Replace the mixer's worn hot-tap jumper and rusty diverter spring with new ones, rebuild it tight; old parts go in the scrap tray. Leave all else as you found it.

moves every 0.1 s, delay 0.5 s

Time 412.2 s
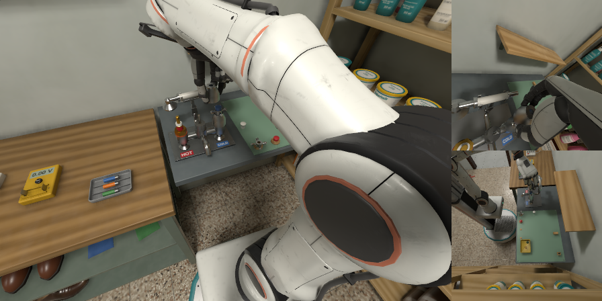C549 R485582387501600501548499588044t521533676i534597678m509599678r486560579l469560572e529531270 E483549

R492533496
R499534498
R501527499
R501517500
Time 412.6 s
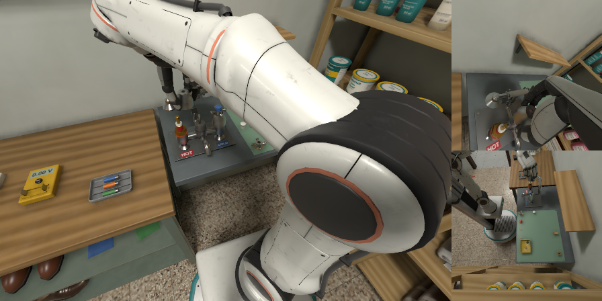C549 R464586379501600501547499588044t521533676i534597678m509599678r486560579l469560572e525531274 E483549

R501508500
R501503499
hold
hold
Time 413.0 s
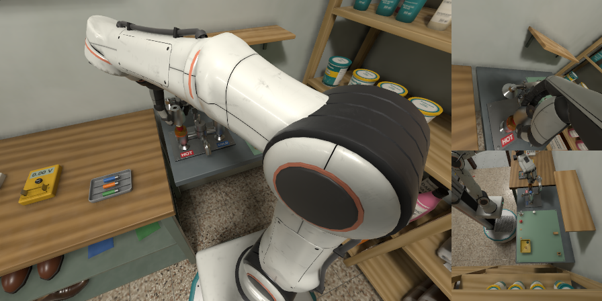C549 R460600377500600500546500589044t521533676i534597678m509599678r486560579l469560572e525531275 E483549

R501499500
hold
hold
R502499500
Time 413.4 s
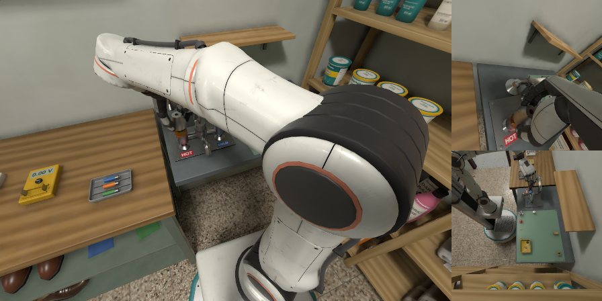C549 R460603377500600500546500589044t521533676i534597678m509599678r486560579l469560572e525531275 E483549

hold
hold
R501499500
hold
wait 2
